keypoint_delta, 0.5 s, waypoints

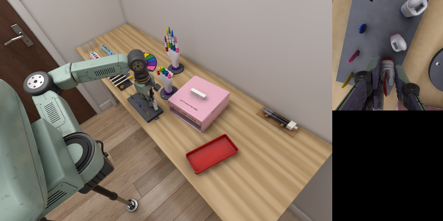R -178 652 572, 0 100 0, 55 0 83, 18. Base. Camera 1495, -12 79 60, 99 15 0

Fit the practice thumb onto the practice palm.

R500497500510499515490499486 B500500500
